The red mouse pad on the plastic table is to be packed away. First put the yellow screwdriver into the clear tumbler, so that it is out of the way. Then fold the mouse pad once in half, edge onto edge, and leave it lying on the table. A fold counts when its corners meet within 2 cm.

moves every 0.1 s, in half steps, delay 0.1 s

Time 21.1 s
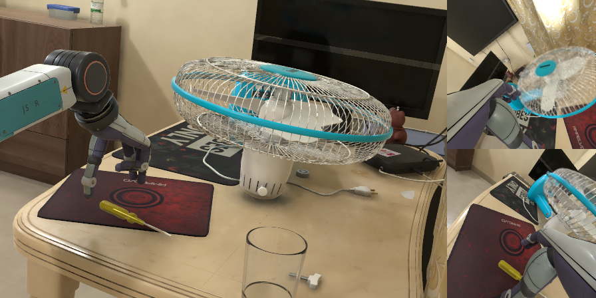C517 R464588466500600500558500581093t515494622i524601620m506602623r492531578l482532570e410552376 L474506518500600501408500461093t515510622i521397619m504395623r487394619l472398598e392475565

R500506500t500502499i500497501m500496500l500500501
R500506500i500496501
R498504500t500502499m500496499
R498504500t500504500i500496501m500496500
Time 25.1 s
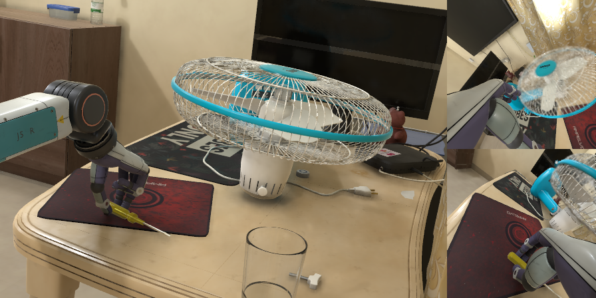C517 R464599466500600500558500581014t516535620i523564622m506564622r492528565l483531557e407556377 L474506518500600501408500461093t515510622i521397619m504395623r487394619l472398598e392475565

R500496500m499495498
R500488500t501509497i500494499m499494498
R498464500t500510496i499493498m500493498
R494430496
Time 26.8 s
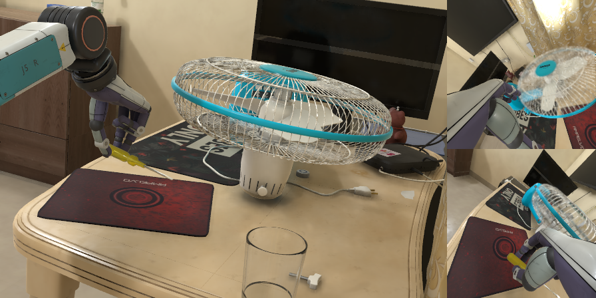C517 R463572464499600503560498580013t516534620i523562622m507562622r492529564l483531556e412545373 L474506518500600501408500461093t515510622i521397619m504395623r487394619l472398598e392475565

R543478467526518507500
R545476467528518507500
R545478465528520507500
R545478465528520507500
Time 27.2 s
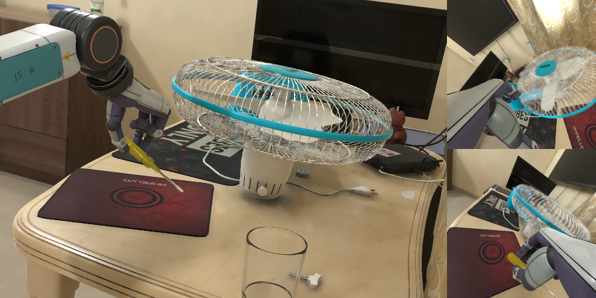C517 R472567457495597523570487570013t516534621i523563622m506562622r492529564l483531556e407542368 L474506518500600501408500461093t515510622i521397619m504395623r487394619l472398598e392475565

R543478467528520507500
R543480467528520507500
R545480467528520507500
R545480467528520507500
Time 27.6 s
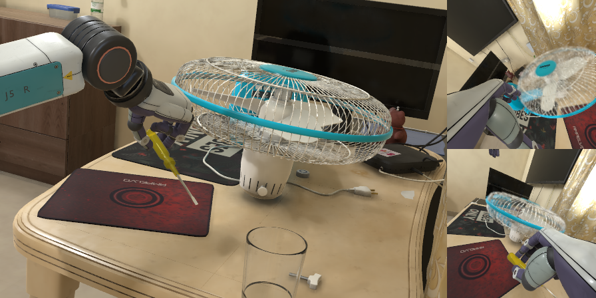C517 R482562450495589544581478554013t516534621i523563622m506562622r492529564l483531556e403543366 L474506518500600501408500461093t515510622i521397619m504395623r487394619l472398598e392475565

R543480467526520507500
R541480467526520507500
R543480467528520507500
R543480467528520507500t500512496i500495499m500495498
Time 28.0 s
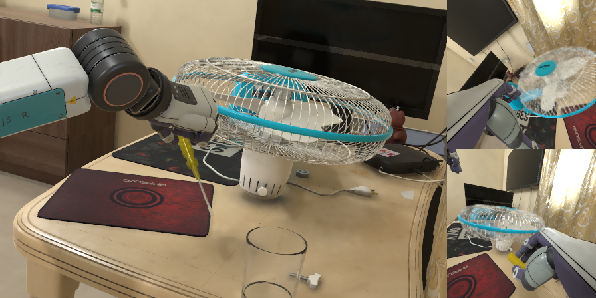C517 R493558444498578563589473536013t516534621i523563622m506562622r492529564l483531556e402548368 L474506518500600501408500461093t515510622i521397619m504395623r487394619l472398598e392475565

R543480469528520507500
R541478469528520507500
R541478467528520507500
R543482469528520507500
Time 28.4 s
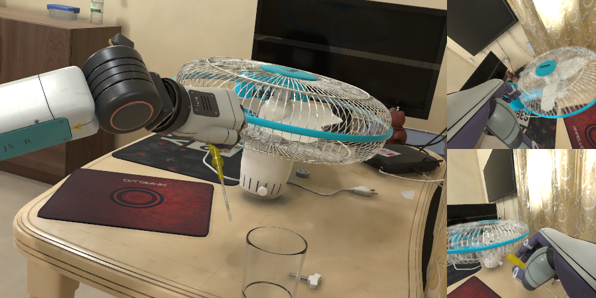C517 R503552437505562578595473515013t516534621i524563622m506562622r492529564l483531556e402553371 L474506518500600501408500461093t515510622i521397619m504395623r487394619l472398598e392475565

R543482469526520507500
R541480469528520507500
R541478469528520507500
R541480469528520507500
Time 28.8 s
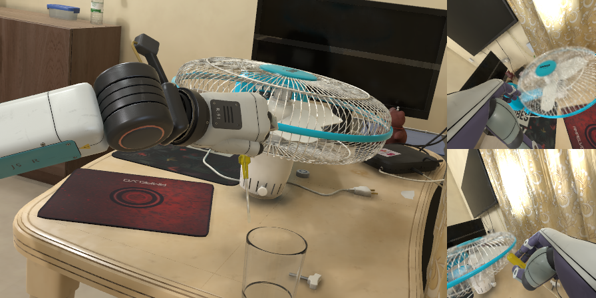C517 R513548430515544589597477495013t516534621i524563622m506562622r492529564l483531556e405556375 L474506518500600501408500460093t515510622i521397619m504395623r487394619l472398598e392475565

R539480471526518507500
R535484475524516507500
R525488481518514505500
R516492490510508502500
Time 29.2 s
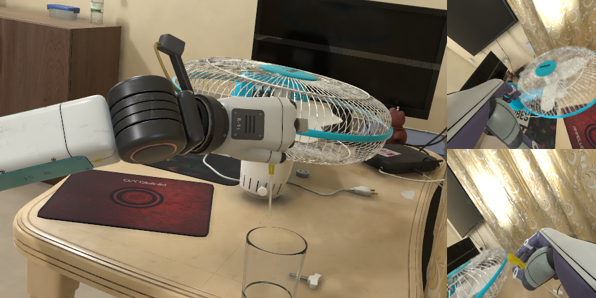C517 R522543424525526593597486478013t516534621i524563622m506562622r492529564l483531556e408557379 L474506518500600501408500460093t515510622i521397619m504395623r487394619l472398598e392475565

R508494494504504500500
R502498498
hold
Rt501513495i499494499m500494498
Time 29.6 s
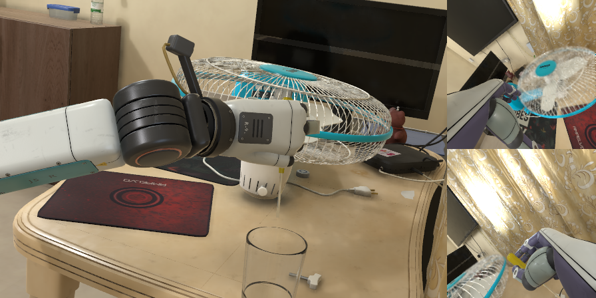C517 R525542422529522593596488473013t516534621i524563622m506562622r492529564l483531556e409557380 L474506518500600501408500460093t515510622i521397619m504395623r487394619l472398598e392475565

hold
hold
R498498500
hold
hold
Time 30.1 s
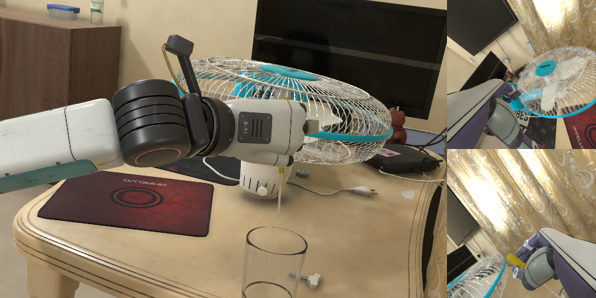C517 R524542422529522593596488473013t516534621i524562623m507562622r492529564l483531556e409557380 L474506518500600501408500460093t515510622i521397619m504395623r487394619l472398598e392475565

R500506498496498492500
R500518494492496486500
R502534490494496488500
R504546488496498490500
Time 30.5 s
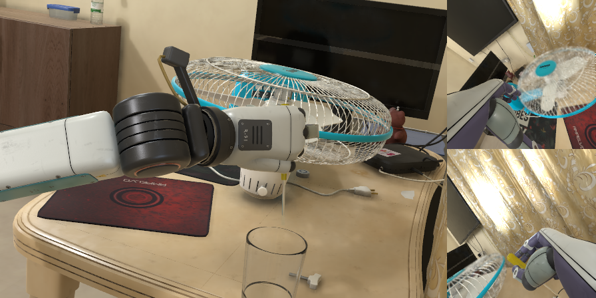C517 R525545421528524593595481476013t516534621i524562623m507562622r492529564l483531556e409559382 L474506518500600501408500461093t515510622i521397619m504395623r487394619l472398598e392475565

R502556486
R502560484
R502558484
R502554486
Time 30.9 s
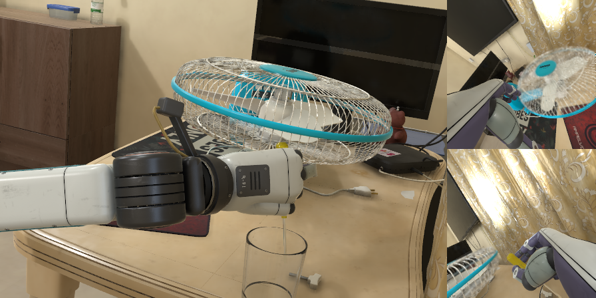C517 R525558418529524593595478477013t516534621i524562623m507562622r492529564l483531556e409565387 L474506518500600501408500461093t515510622i521397619m504395623r487394619l472398598e392475565

R500542490
R500528494
R500518494
R500510496
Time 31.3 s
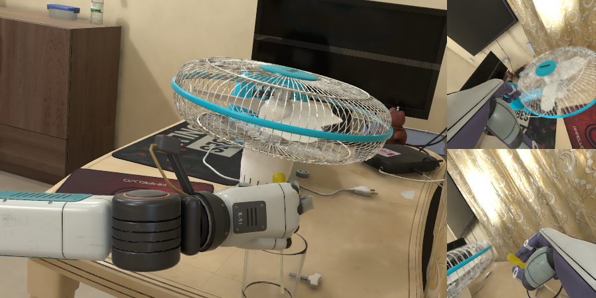C517 R525566416529524593595478477013t516534621i524562623m507562622r492529564l483531556e409567391 L474506518500600501408500461093t515510622i521397619m504395623r487394619l472398598e392475565

hold
hold
hold
Rt501507498i499497500m499497499r500500499
Rt499500500i500499500m499500500r499500500
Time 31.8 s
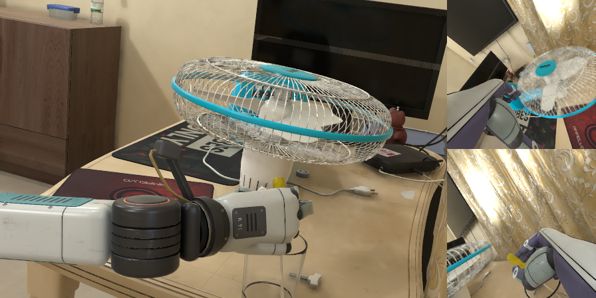C517 R525567415529524593595478477013t516534621i524562623m507562622r492529564l483531556e409567392 L474506518500600501408500460093t515510622i521397619m504395623r487394619l472398598e392475565

Rt500499500i500501500m500501500r499500500
Ri500501500r500500499
Rt500500499m501501500r500500499
Rt500499500i500502500m500502500r501500500l500500501
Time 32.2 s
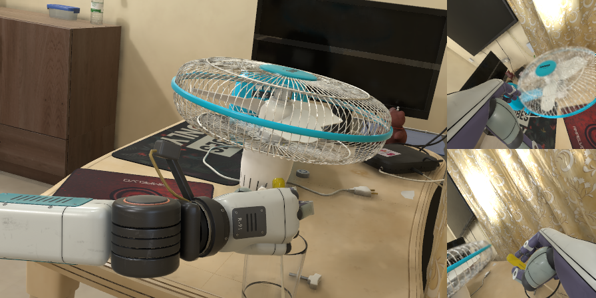C517 R525567415529524593595478477016t515533621i524564623m507564622r492529564l483531556e409567392 L474506518500600501408500460093t515510622i521397619m504395623r487394619l472398598e392475565

Rt500494500i500505500m500505500r500500503l500500503
Rt500492501i500506500m500506500r500499505l500500505
Rm500505500r499501509l500500506
Ri500503500l500501509
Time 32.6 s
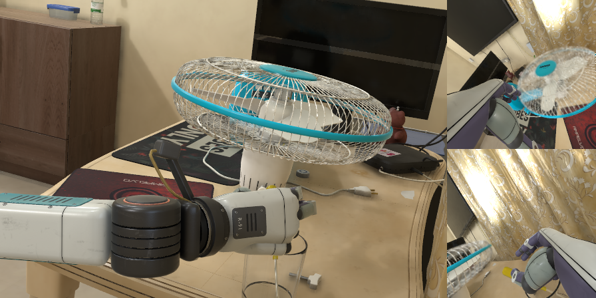C517 R525567415529524593595478477027t515527621i524569623m507569623r492528568l482531560e409567392 L474506518500600501408500461093t515510622i521397619m504395623r487394619l472398598e392475565

Rl500500505
Rt500499500r500501503l500501504
Rr500501503l500501502
Rl500501502
Rr500501502l500501502
Rl500500503
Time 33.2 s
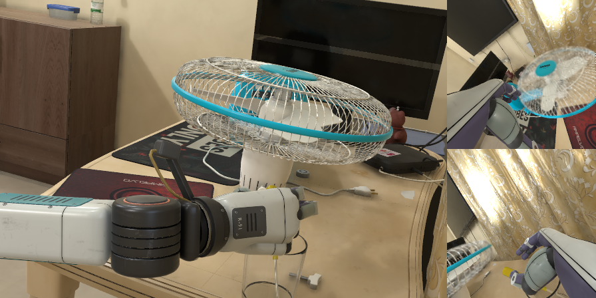C517 R525567415529524593595478477031t515524622i524571623m507571623r491531578l482533568e409567392 L474506518500600501408500461093t515510622i521397619m504395623r487394619l472398598e392475565

Rl500500503
R498498496t500499500i500501500m500501500l500500501
R496498488l500500501
R491494474t500497500i500503499m500503500
R487492458i500502500
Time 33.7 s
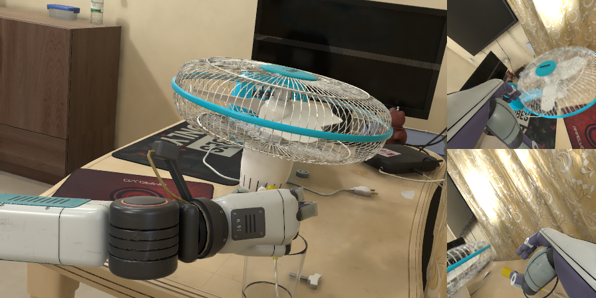C517 R525567414529524593595478477033t515524622i524571623m507572623r491531578l482532570e409567391 L474506518500600501408500461093t515510622i521397619m504395623r487394619l472398598e392475565

R482482445t500497500i500503500m500503500
R478470435t500496500i500503500m500503500
R474468447496496496500i500503500m500503500
R471480477488488492500t500497500i500503500m500503500
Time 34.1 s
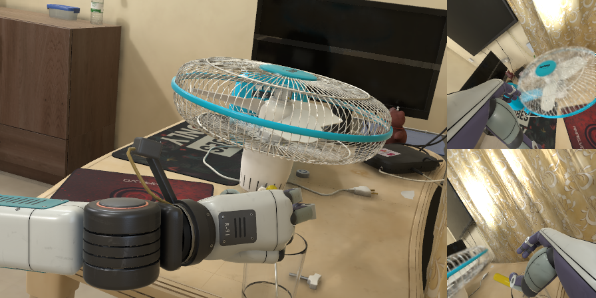C517 R521562401529524593595477477040t515520622i524575623m507575623r491531578l482532570e407564386 L474506518500600501408500461093t515510622i521397619m504395623r487394619l472398598e392475565

R472496509482482491500t500497500i500503500m500503500e495488482
R471506531480478489500
R469512541478476487500t500497500i500502500m500502500
R471514543478474487500
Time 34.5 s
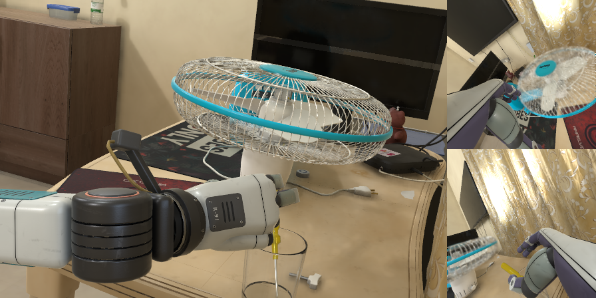C517 R514563404518536592594468494047t515517622i524578623m507579623r491531578l482532570e405562382 L474506518500600501408500460093t515510622i521397619m504395623r487394619l472398598e392475565

R471514543478474487500t500498500i500502500m500502500
R469514543478476487500
R469514543478476487500t500498500i500502500m500502500
R469512543478476487500
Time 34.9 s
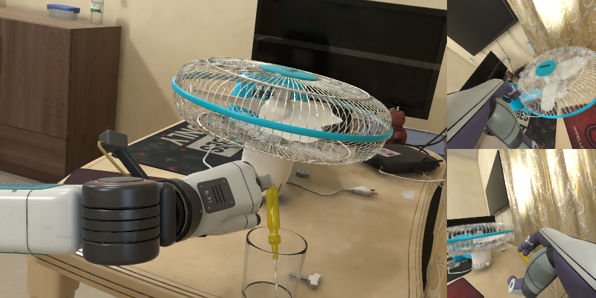C517 R507567413505550586589459519051t515515622i524580623m507581623r491531578l482532570e405563382 L474506518500600501408500460093t515510622i521397619m504395623r487394619l472398598e392475565

R469512543478476487500t500498500i500502500m499502500
R469512543478474487500i500502500
R469512545478474487500t500498500i500502500m500502500
R469514545478476487500i500502500
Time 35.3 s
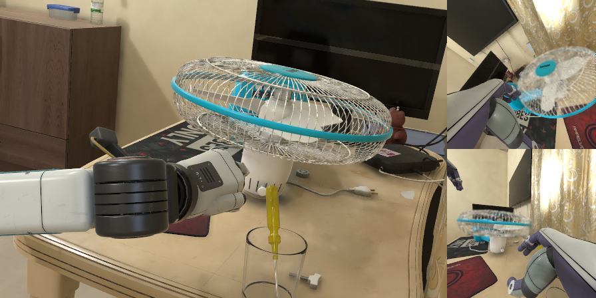C517 R500570423495565576579456543055t515513622i524582623m506583623r491531578l482532570e405563382 L474506518500600501408500460093t515510622i521397619m504395623r487394619l472398598e392475565

R469514545478476487500t500498500i500502500m500502500
R469512543476476487500
R469512543478476487500t500498500i500502500m500502500e502490492
R467514545478476487500
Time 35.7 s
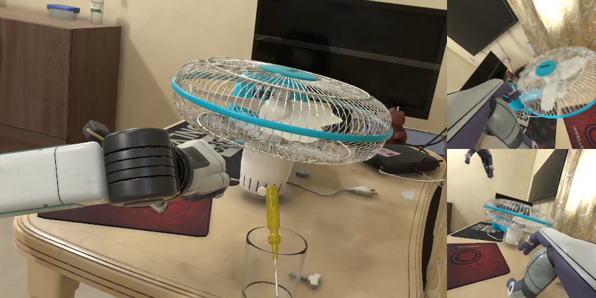C517 R493574432490578561564458564058t515511622i524584623m506584623r491531578l482532570e405563382 L474506518500600501408500460093t515510622i521397619m504395623r487394619l472398598e392475565

R467514545478476487500t500498500i500502500m500502500
R467514545478476487500
R467512545478476487500t501497500i500502500m500502500
R467512545478476487500
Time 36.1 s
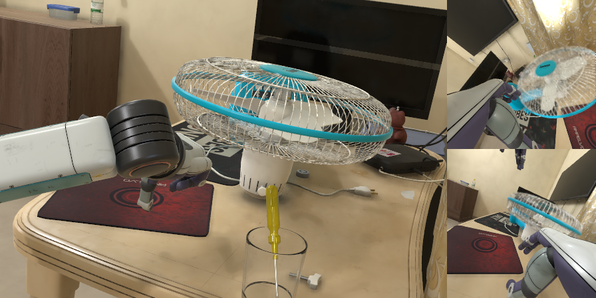C517 R485578442488589544546465582062t515509622i524587623m506586623r491531578l482532570e406561381 L474506518500600501408500460093t515510622i521397619m504395623r487394619l472398598e392475565

R467514545478476487500i500502500m500502500
R467516545478476487500t500499500
R467514545478476487500t500498500i500502500m500502500
R467514545478476487500
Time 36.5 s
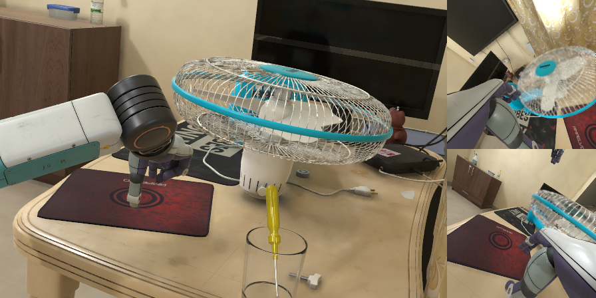C517 R478582451492596526526477594067t515507622i524589623m506588623r491531578l482532570e408560382 L474506518500600501408500460093t515510622i521397619m504395623r487394619l472398598e392475565

R467514545478476489500t500498500m500502500
R467514543480476489500i500501500
R473512535484482488500
R483508523488488492500
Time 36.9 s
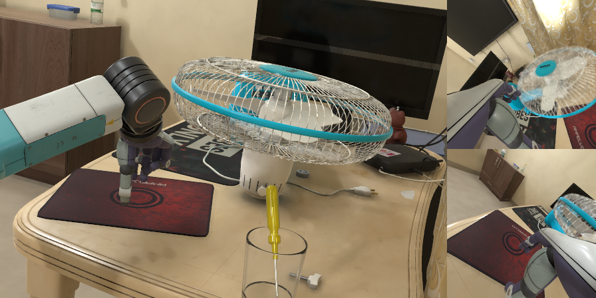C517 R471586460498600508507492599070t515505622i524590623m506590623r491531578l482532570e411559384 L474506518500600501408500460093t515510622i521397619m504395623r487394619l472398598e392475565

R490502512494492496500
hold
hold
hold
R498500500t500499500i500501500m500501500
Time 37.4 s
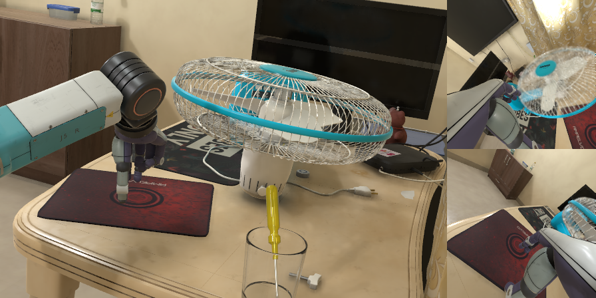C517 R470586462501600504502496600071t515505622i524590623m506590623r491531578l482532570e413559386 L474506518500600501408500461093t515510622i521397619m504395623r487394619l472398598e392475565

Rt500496501i499504499m500503501r500501505l500500502
Rt500491501i498509498m499507501r498509524l499504513
Rt500488500i498511497m498511500r496538541l494524531
Rt500489499i498509497m498511499r496563535l491551531
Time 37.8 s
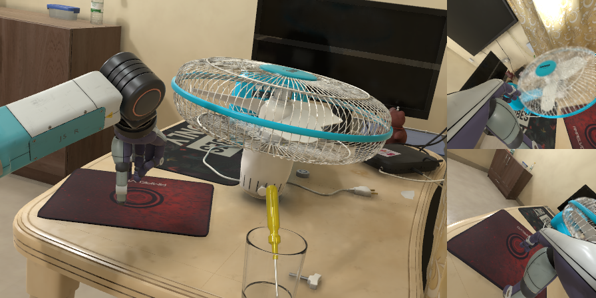C517 R470586462500600504502496600082t515499623i523596621m506595624r490535594l481534579e413560386 L474506518500600501408500461093t515510622i521397619m504395623r487394619l472398598e392475565

Rr499556518l492558516
Rt500497500m499504500r500535502l493545499
Rr500518497l500519495
Rl500510495
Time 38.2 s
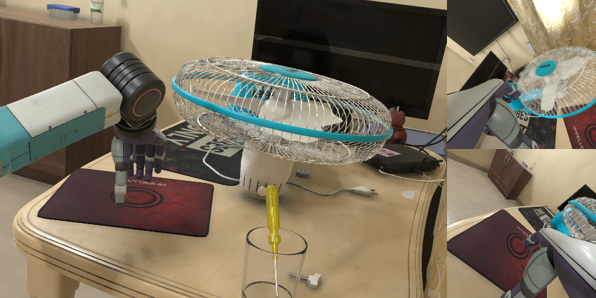C517 R470586462500600504502496600093t515490622i521603619m504605623r488598622l471595602e413560386 L474506518500600501408500460093t515510622i521397619m504395623r487394619l472398598e392475565

R500500500t500501500m500499500
R500504500
R500510500t500503500i500497501m500497500r500497500l500499501
R500516500t500505501i500498501m500499500
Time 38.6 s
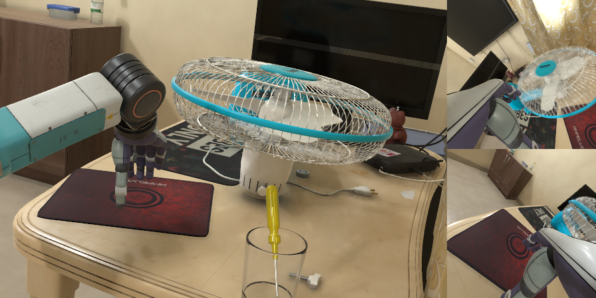C517 R470587462500600504502496600093t515491622i521603619m504604623r487605620l472601598e413560386 L474506518500600501408500460093t515510622i521397619m504395623r487394619l472398598e392475565

R498520500t500514502i500493502m500496501r500494500l500496502
R498522500t500502500i500499501m500497500r500499500l500499500
R500524500t500501499i500497501m500496500r500497500l500498501
R500524500t500498499i500498501m500497500r500496500l500497501
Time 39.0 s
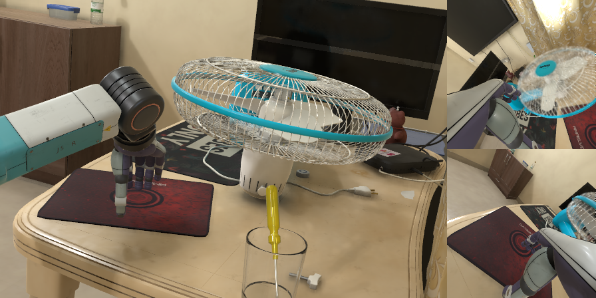C517 R470592462500600504502496600086t515499623i521599621m504600623r487600620l472598600e411561386 L474506518500600501408500461093t515510622i521397619m504395623r487394619l472398598e392475565

R500522498t500502499i500496501m500496500r500496500l500495503
R500520498t500503500i500496501m500496500r500497500
R500518500t500504500i500496501m500496500r500497500l500497502
R498516500t500504500m500496500r500497500l500499500
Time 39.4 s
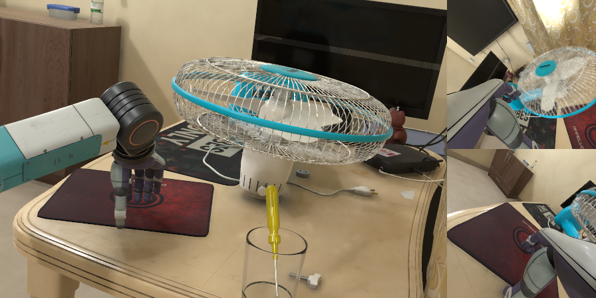C517 R470597462500600504502496600080t515500622i521595622m504596623r488595620l472593603e410563387 L474506518500600501408500461093t515510622i521397619m504395623r487394619l472398598e392475565

R498512500i500497501m500496500r500497500l501499501
R498510500t500509501i500496501m500498500
R500510500t501520499i500490501m500495499
Rt501528498i500487502m500493500
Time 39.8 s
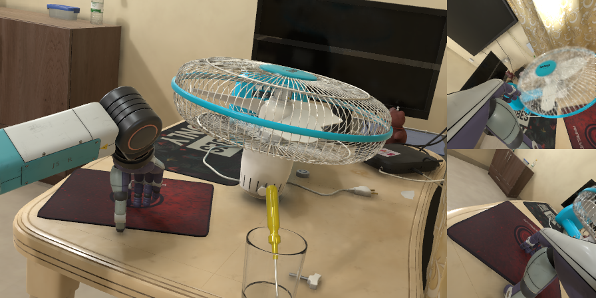C517 R470598462501600503502497600074t515502622i521590623m504592623r488592620l472592603e410563387 L474506518500600501408501460093t515510622i521397619m504395623r487394619l472398598e392475565

R498510502502500502500t501524498i500490501
Rt500492500i500508499m500503500
Rt499480501i500511499
Rt499478501i500511499m500502500r500496500l500497501
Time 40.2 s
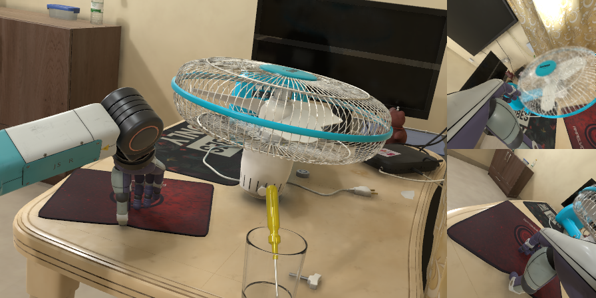C517 R470599462500600504503496600053t516518621i521584623m504588623r488592620l472592603e410563387 L474506518500600501408500461093t515510622i521397619m504395623r487394619l472398598e392475565

Rt499482500i500502499
Rt499485500i500501500m500499500r500501500l500501500
R498510498t500497501i500496501m500497500r500500499l500499500
R498508500502500500500i500494501m500496500r500497500l500498501
